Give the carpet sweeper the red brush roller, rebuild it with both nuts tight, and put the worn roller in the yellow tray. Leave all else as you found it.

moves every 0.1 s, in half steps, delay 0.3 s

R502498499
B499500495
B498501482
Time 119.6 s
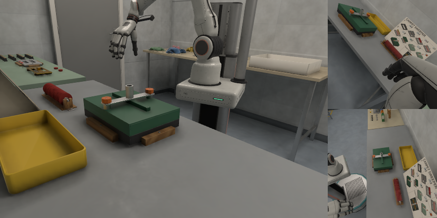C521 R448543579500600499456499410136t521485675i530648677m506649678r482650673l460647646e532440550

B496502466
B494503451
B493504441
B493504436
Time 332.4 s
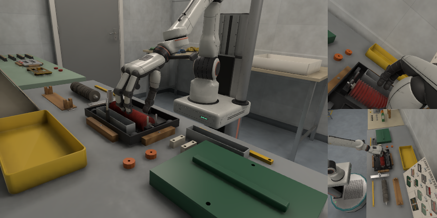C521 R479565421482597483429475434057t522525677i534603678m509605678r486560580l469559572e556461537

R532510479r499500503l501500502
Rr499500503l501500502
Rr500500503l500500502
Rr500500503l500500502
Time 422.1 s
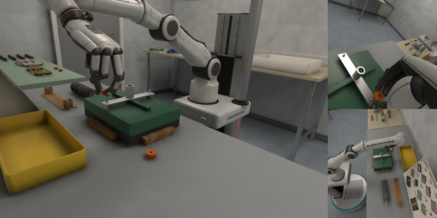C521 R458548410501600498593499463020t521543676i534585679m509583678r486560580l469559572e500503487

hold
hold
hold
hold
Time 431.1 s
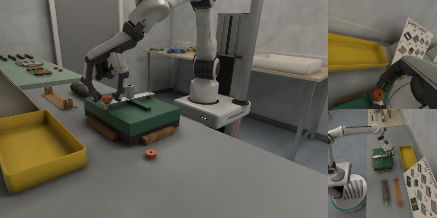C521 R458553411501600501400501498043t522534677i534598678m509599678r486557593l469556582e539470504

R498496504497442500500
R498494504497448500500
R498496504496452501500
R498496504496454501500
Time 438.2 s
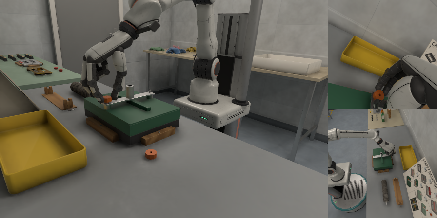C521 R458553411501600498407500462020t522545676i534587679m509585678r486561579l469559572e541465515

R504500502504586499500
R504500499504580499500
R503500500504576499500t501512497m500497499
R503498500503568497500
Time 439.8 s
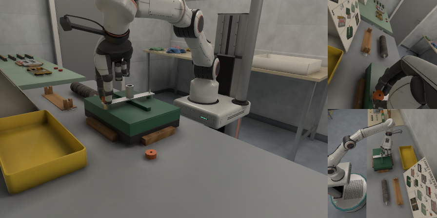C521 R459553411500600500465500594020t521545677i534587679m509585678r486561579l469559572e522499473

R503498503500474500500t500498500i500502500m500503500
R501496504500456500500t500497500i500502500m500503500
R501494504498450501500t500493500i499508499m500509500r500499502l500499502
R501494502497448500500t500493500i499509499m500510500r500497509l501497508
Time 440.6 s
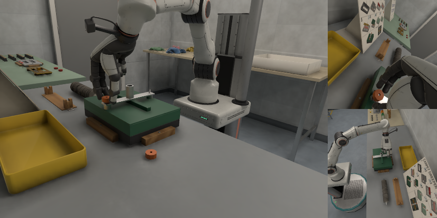C521 R459553411501600500431501572038t521537677i533597678m509595678r486559583l469557575e530484484

R499496506496414501500r500500503l501500502
R499494506496414501500r500501502l501500502
R500494503496424501500r500501502l501500502
R500494503496434501500r500501502l500500502
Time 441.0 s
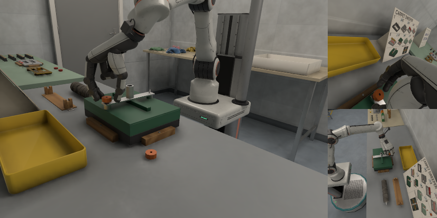C521 R458553411501600502403500523042t521535677i534599679m509598678r486556591l469557580e537472500

R498496504496438501500l500500502
R498496504496444501500l500499502
R498496504497448500500
R498496504497452500500l501499501
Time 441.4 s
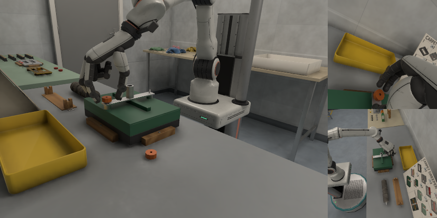C521 R458553411501600501406501465043t521534677i534598679m509598678r486557593l470557582e541466513

R497496503497454500500
R497496503497454500500
R497496503497454500500
R498498504497452500500
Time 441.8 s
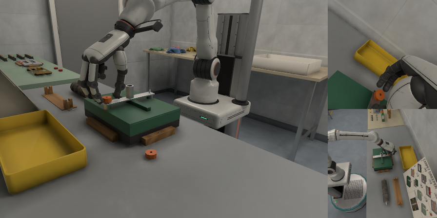C521 R458553411501600501428501431043t521534677i534598679m509598678r486557594l469555585e541465517

R497498503499452498500
R498496501497452497500
R498496501497450497500
R498498501499444498500
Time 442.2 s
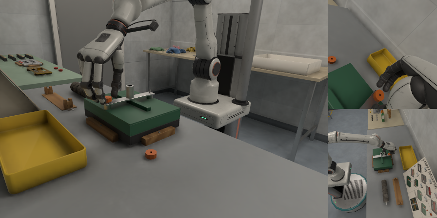C521 R458552411500600501457500410043t521534677i534598679m509598678r486557594l470555585e537466517

R498500501499434498500
R498500501499430498500
R498498501500426497500
R498500501500424497500
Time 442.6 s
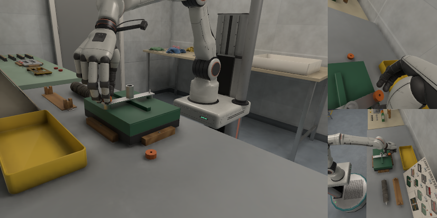C521 R458552411500600500495500400043t521534677i534598679m509598678r486557594l470555585e530469513

R498502501500422497500
R500500500502430496500
R502500499502444496500
R501502502503452497500
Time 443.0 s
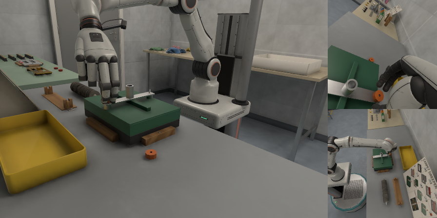C521 R458552411499600499549499413043t521534677i534598679m509598678r486557594l470555585e516478504

R501502502503452497500
R501500502502454499500
R501500502502472499500
hold
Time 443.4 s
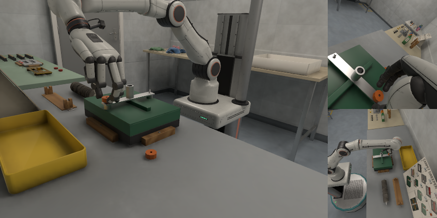C521 R458552411500600498583499444043t521534677i534598679m509598678r486557594l470555585e505492494

hold
hold
Rt500503500i500495500m500497500
Rt500506500i500493500m500495500
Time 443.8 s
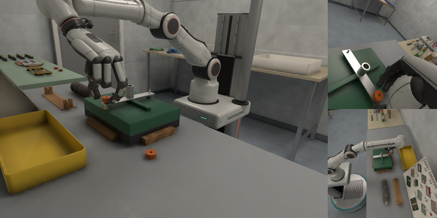C521 R458552410501600498593499463043t521534677i534598679m509598678r486557594l470555585e500502488

Ri500493499m500495500
Rt500505500i500493499m500495500
Rt500505500i500494500m500495500
Rm500495500
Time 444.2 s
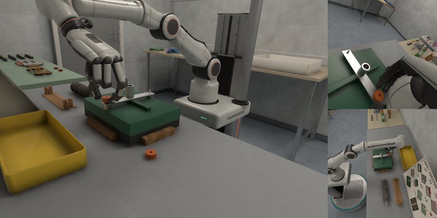C521 R458552410501600499593498463036t521537677i534594679m509595678r486557594l470555585e500502488

Rt500505500i500501500m500495500
Rt500500499m500495500
R501500502t500499500m500495500
Rt500505499i499496499m500499499r500500499
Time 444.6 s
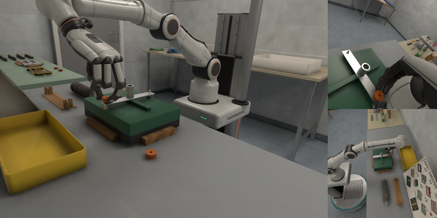C521 R458552410501600499593498463024t521543677i534588679m509588678r486557594l470555585e500502488

Rt501510498i499494499m500498498r500500497l500501497
Rr500500496l501500496
R500498503500504500500t501510498m499497499r500500496l501501496
R501498504501522502500i499495499r500500496l501501496
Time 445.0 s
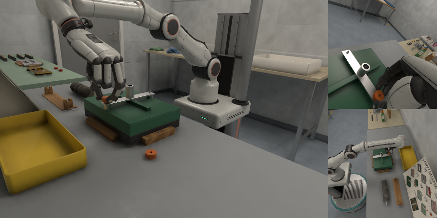C521 R458553410501600499593498463022t521543677i534589678m509585678r486557594l470555585e500502488

R501498504500542500500r500500496
R501498504500550500500t502510497i499494498m500496498r500501496l500501497
R501498504498554501500t503512497i499494498m500495498r500501496l500501497
R501498504497564503500t504513497i499493498m500494498r499501496l500501497
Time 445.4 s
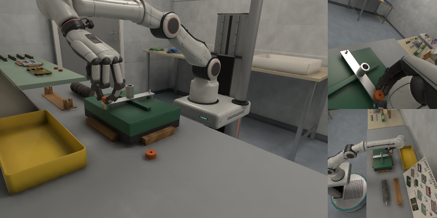C521 R458553411501600500590499457020t520545677i534588678m509586678r486557589l470557580e501499489

R499498506497574503500m500495498r499501496l500501497
R501498507497578503500l500501497
R502498506497578503500r500502497
R502498506497578503500
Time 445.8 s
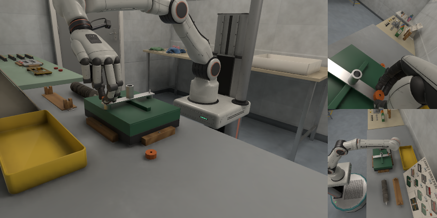C521 R458553411502600501558500419020t520546677i534588678m509586678r486558583l470558575e514480502

R502498506497574503500
R504498505498562504500r499502499
R504500505500556503500
R504500505500554503500
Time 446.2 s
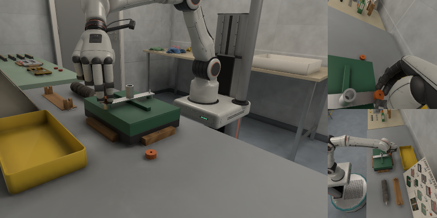C521 R457553411502600500510500400020t521546677i534588678m509586678r486560580l469559573e525472510

R504500505500552503500
R504500505500548503500
R503500503501546502500
R503500503503546503500
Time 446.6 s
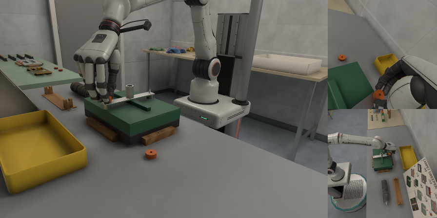C521 R458553411502600499460500408019t521547677i534589679m509586678r485561579l469559572e537466517

R503500503503546503500
R503500503501548502500t502511497i498491497
R503500503501548502500
R503500503503548500500
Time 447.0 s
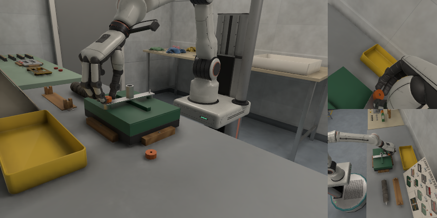C521 R458553412502600499434500425019t521547677i534589679m509586678r485561579l469559572e540465518

R503500503503554500500
R503500503503568500500
R503500503504582502500
R501500502504588502500
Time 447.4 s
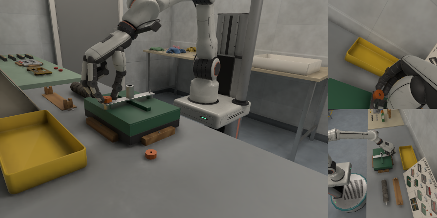C521 R458553412501600498411501453019t522546677i534589678m509586678r485561579l469559572e541465516

R501500502503588500500
R501500502504586499500
R501500502504580499500
R501500502503576497500t500512497m500497499
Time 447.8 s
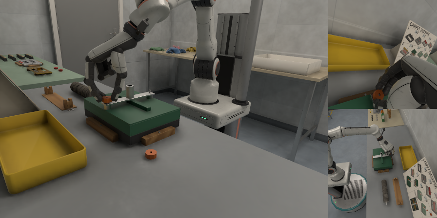C521 R458553412500600498400500510019t522546677i534588678m509585677r485561579l469559572e539469505

R500500503502568499500
R500500503502556499500
R500498503503548497500
R500500503503546497500
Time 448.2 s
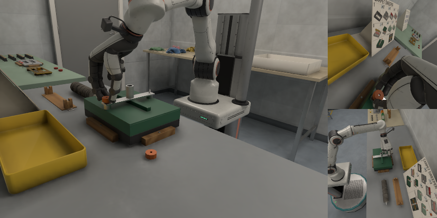C521 R459553411500600499429501570020t521545677i533588678m509585677r485561579l469559572e530484484

R500500503502542499500
R501500504499524498500
R501500504
R501500504502502499500
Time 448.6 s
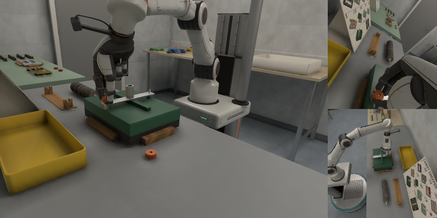C521 R459553411500600500455500590020t521545677i533587678m509585678r485561579l469559572e525493476

hold
hold
R501500504499496498500t501509498i499495499m500497499
R501500504499494498500t500503500i500498500m500499500
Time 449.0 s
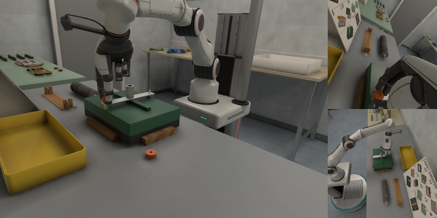C521 R459553411500600500466500594020t521545677i533587678m509585678r485561579l469559572e522498473

R503498503500494500500t500499500i500501500m500501500
R503498503500490500500t500499500m500502500
R501498504500472500500t500498500i500502500m500503500
R499496506500456500500t500498500i500502500m500503500
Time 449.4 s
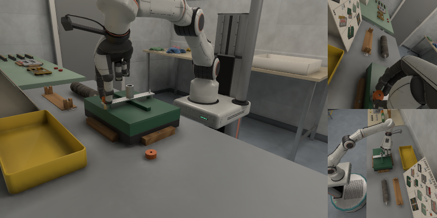C521 R459553411500600499464501593021t521544677i533588678m509585678r485561579l469559572e523497474

R500494503498448501500t500494499i500506500m500507500r500499502l500499502
R501496502498448501500t500492499i500509500m500510500r501496505l500498505
R503496503498440501500i500506500r500497509l500499504
R501494504498430501500t501497500r500500506l501498507
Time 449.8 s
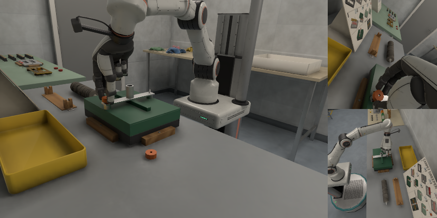C521 R459553411501600500446500584026t521542677i534590678m509588678r485561579l469559572e527490479

R499492506497422503500r500500504
R498494504496418501500r500500503l500500504
R499494506497414500500r500500503l501500503
R501494504497416503500r500500503
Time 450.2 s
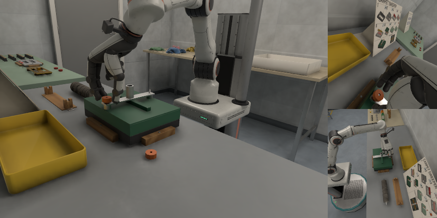C521 R459553411501600501414501551042t521534676i534598678m509598678r486558588l469557578e534477492

R500494503497426503500r500500503
R500494503496434501500r500499502l500500501
R498496504494438499500
R497496505496442501500
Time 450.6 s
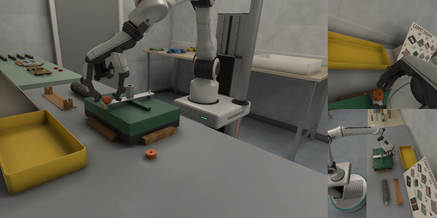C521 R458553412501600501401501489042t521534677i534598678m509598678r486558592l470556584e540468508

R498496504496448501500
R498494504497454500500
R497494503497454500500
R497496503497454500500
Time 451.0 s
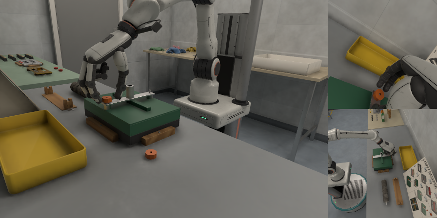C521 R458553412501600501417501444042t521534677i534598678m509598678r486557594l469556584e541465516

R497498503497454500500
R497498503499452498500
R498496501499452498500
R499496498496452498500
